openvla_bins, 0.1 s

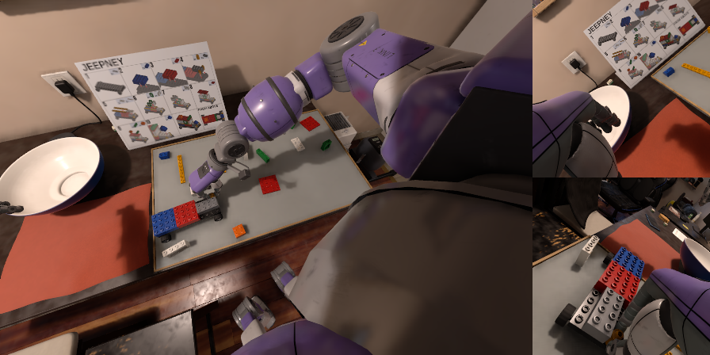R -173 54 563, -2 49 87, -91 35 -21, 3, tips 16 34 124, 16 59 126, 6 45 62, -10 43 56. L -523 117 345, 0 49 87, 19 86 -48, 96, tips 15 12 123, 21 -106 124, 4 -106 125, -13 -107 122. Base. Head -41 61. Camera 580, 0 -49 -87

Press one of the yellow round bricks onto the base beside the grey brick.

128 128 128 128 128 128 0 128 128 128 128 128 128 128 128 128 128 128 128 128 128 128 128 128 128 255 128 128 128 128 128 128 128 128 128 128 128 128 128 128 128 128 128
